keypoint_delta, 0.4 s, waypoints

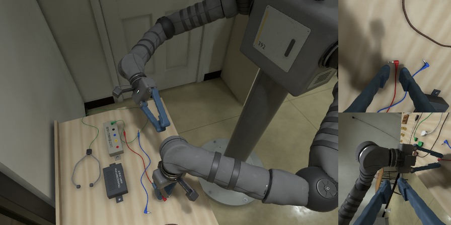R -20 558 398, 46 26 -85, -48 88 1, 14. L -17 753 253, -15 99 -6, -84 -16 -52, 21. Camera 784, 0 78 63, 100 0 0

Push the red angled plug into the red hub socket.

L475517490541511514531498515
